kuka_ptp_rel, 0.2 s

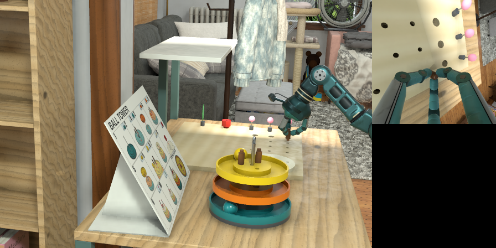R joints 16 2 130 12 -99 110, 423 -143 64, 17 -51 -85, -68 -68 27, 11, tips 0 -14 152, 12 7 152, -12 7 153. Torso joints 615. Base. Camera 431 1729 585, 18 -95 -27, -98 -20 3

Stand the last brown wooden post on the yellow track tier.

PTP_REL {A1 -0.47, A2 1.34, A3 1.51, A4 -0.16, A5 -2.72, A6 0.94}
GRIP(0.0)
